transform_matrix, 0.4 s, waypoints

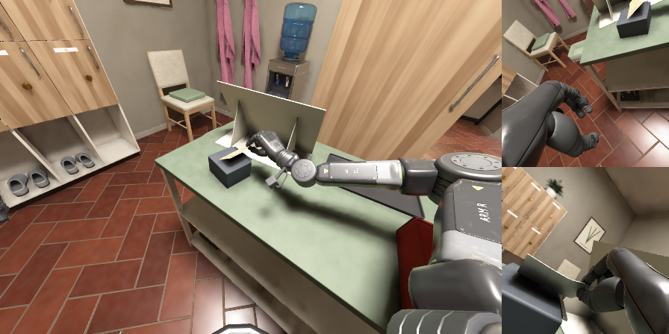R 610 -260 116, 79 23 -57, 55 16 82, 0, tips 15 43 123, 18 52 126, 6 44 65, -10 41 58, -21 40 53. L 439 270 193, -5 -9 -99, -86 50 0, 31, tips 15 -24 124, 23 -70 125, 6 -70 125, -10 -40 66, -21 -39 60. Base. Head -25 32. Camera 167 -37 456, 66 -35 -66, -41 -91 8
right matrix: -0.284 0.549 0.786 0.610 0.959 0.164 0.232 -0.260 -0.002 0.820 -0.573 0.116; gripper: 0.000; thumb: 0.015 0.043 0.123; index: 0.018 0.052 0.126; middle: 0.006 0.044 0.065; ring: -0.010 0.041 0.058; little: -0.021 0.040 0.053
left matrix: -0.499 -0.865 -0.050 0.439 -0.860 0.502 -0.089 0.270 0.102 -0.001 -0.995 0.193; gripper: 0.031; thumb: 0.015 -0.024 0.124; index: 0.023 -0.070 0.125; middle: 0.006 -0.070 0.125; ring: -0.010 -0.040 0.066; little: -0.021 -0.039 0.060
base: 0.000 0.000 0.000
head: -0.428 0.559

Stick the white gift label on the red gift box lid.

right matrix: -0.284 0.550 0.786 0.608 0.959 0.165 0.232 -0.252 -0.002 0.819 -0.574 0.166; gripper: 0.001; thumb: 0.017 0.060 0.116; index: 0.020 0.030 0.115; middle: 0.006 0.045 0.063; ring: -0.010 0.042 0.056; little: -0.021 0.040 0.052
left matrix: -0.499 -0.865 -0.050 0.439 -0.860 0.502 -0.088 0.270 0.102 -0.001 -0.995 0.193; index: 0.024 -0.070 0.125; ring: -0.010 -0.040 0.067
head: -0.425 0.560
